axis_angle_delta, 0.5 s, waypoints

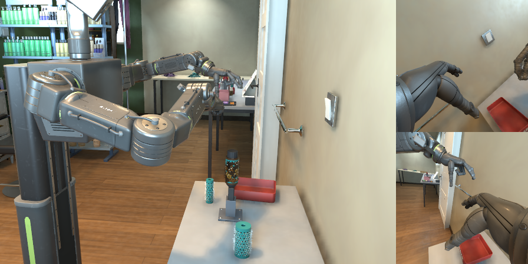R 416 191 326, -29 57 -77, 59 73 33, 81, tips 13 -11 103, 20 89 104, 5 90 105, -9 34 55, -18 32 50. L 473 346 390, 39 -27 -88, -89 15 -43, 81, tips 13 11 103, 20 -89 104, 5 -89 105, -8 -34 56, -18 -33 50. Base. Camera 600 -982 573, -18 95 -25, 98 18 1

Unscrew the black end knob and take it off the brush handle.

right position: 8.2 -8.1 -4.0; rotation: -0.91 -0.42 -0.04 33.6; thumb: 0.0 0.0 0.0; index: 0.0 0.0 0.0; middle: 0.0 0.0 0.0; ring: 0.0 0.0 0.0; little: 0.0 0.0 0.0
left position: 0.0 0.0 0.0; thumb: 0.0 0.0 0.0; middle: 0.0 0.0 0.0; ring: 0.0 0.0 0.0; little: 0.0 0.0 0.0
base: 0.0 0.0 0.0
